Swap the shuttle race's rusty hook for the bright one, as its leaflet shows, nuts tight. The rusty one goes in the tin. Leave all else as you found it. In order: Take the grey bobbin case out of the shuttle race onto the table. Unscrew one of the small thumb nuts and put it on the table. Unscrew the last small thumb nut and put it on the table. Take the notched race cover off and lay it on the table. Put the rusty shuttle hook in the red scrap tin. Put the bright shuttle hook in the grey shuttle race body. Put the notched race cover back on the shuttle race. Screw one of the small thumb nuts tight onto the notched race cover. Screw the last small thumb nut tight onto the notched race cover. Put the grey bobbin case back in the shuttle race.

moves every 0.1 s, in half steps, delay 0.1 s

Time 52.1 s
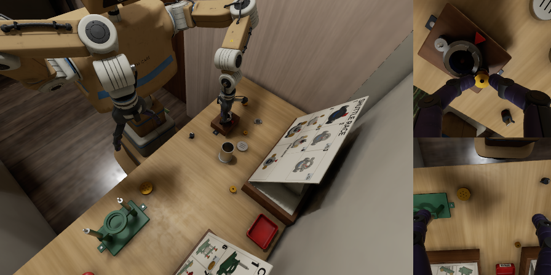C558 R453638335500600500571500570126t500426646i500574647e397564336 L526688393500600500524500403015t500516645i500484646e536598442

L497498501500390500500e499506496
L497498501500390500500e496498494
L497496501502388501500
L499496502500388500500e497498497
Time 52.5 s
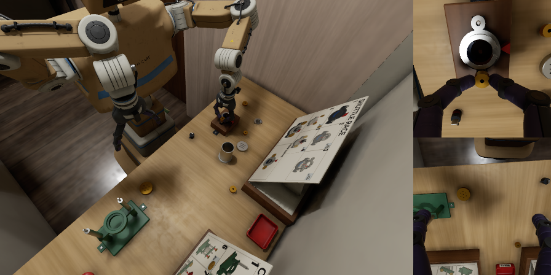C558 R453638335500600500571500570126t500426646i500574647e397564336 L526688393500600500588500452015t500516645i500484646e536598442

L499498502500388500500
L497496501500390500500e499500497
L497496501500390500500e497496497
L497498501500390500500
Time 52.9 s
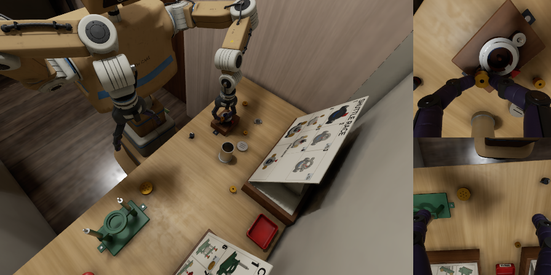C558 R453637335500600500571500570126t500426646i500574647e397564336 L526688393500600500594500533015t500516645i500484646e535598442

L497498501500390500500e499500497
L497496501500388500500
L497496501500390500500e500500500
L497498501499392502500e500500500
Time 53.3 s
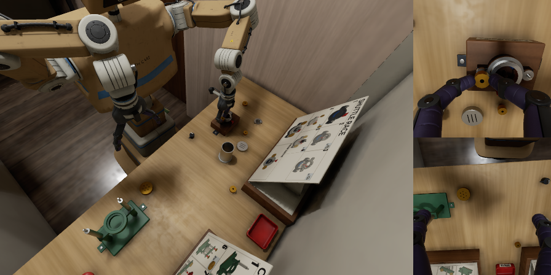C558 R453638335500600500571500570126t500426646i500574647e397564336 L526688393500600500540500592015t500516645i500484646e536598442

L497498501500388500500
L497498501500412500500e501504498
L497498501500458500500
hold
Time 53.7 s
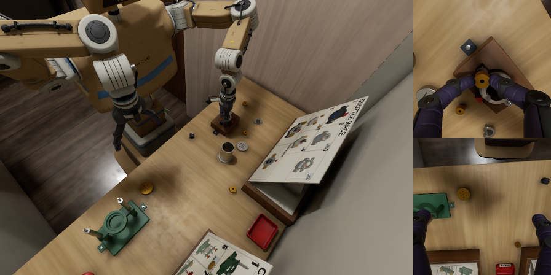C558 R453638335500600500571500570126t500426646i500574647e397564336 L526688393500600500472500596015t500516645i500484646e536598442

hold
Lt500492497i500511496
Lt500497499i500504499
L499496502t500501500i500499500
Lt500503500i500497500
Lt500503500i500497500
L497498501
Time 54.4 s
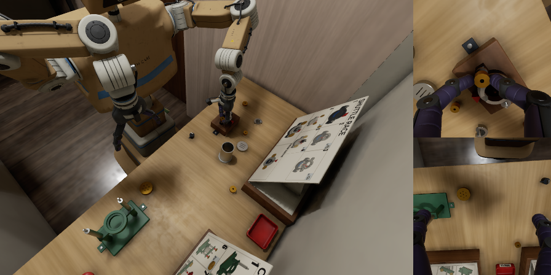C558 R453638335500600500571500570126t500426646i500574647e397564336 L526688393500600500471500596020t500519646i500482646e536598442

Lt500502500
Lt500502500i500498500
L499498502498508499500
L499498502498546499500
L499496502500588500500e491486495
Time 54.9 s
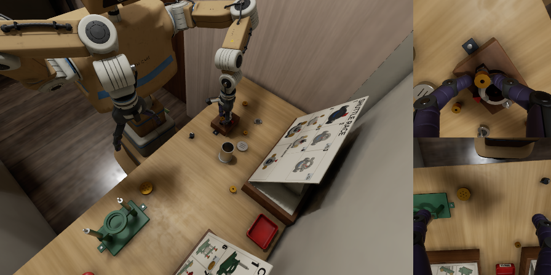C558 R453638335500600500571500570126t500426646i500574647e397564336 L526688393500600500485500599026t500522646i500479646e536598442

L497496501500606500500
L497498501500612500500
L497498501500610500500e488482491
L497496501500610500500
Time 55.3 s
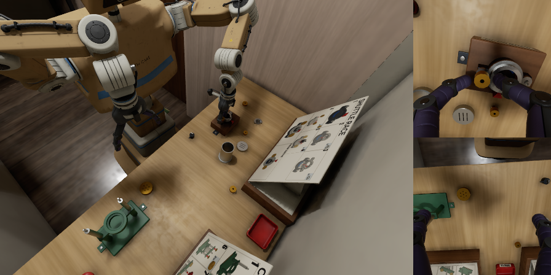C558 R453638335500600500571500570126t500426646i500574647e397564336 L526688393500600500561500579026t500522646i500479646e534594441

L497496501500612500500
L499498504500608500500
L499498502498612499500
L497498501498612499500
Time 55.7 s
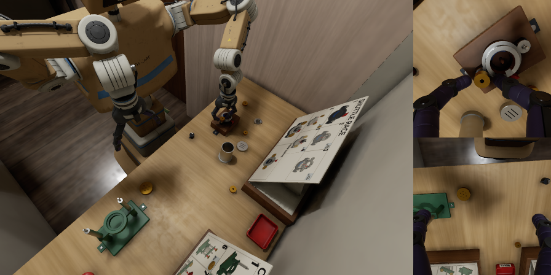C558 R453638335500600500571500570126t500426646i500574647e397564336 L526688393500600500600500508026t500522646i500479646e532590441

L497496501500610500500e499502497
L497496501500610500500
L499498502500612500500e501506498
L499496502498612499500
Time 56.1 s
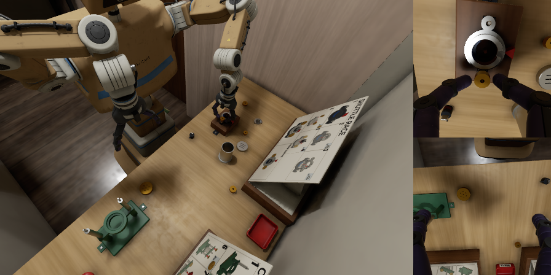C558 R453638335500600500571500570126t500426646i500574647e397564336 L526688393500600500572501431026t500522646i500479646e531590441

L499498502498608499500e501506496
L497498501501610498500
L497498501500610500500e498502495
L497496501500610500500e503506499
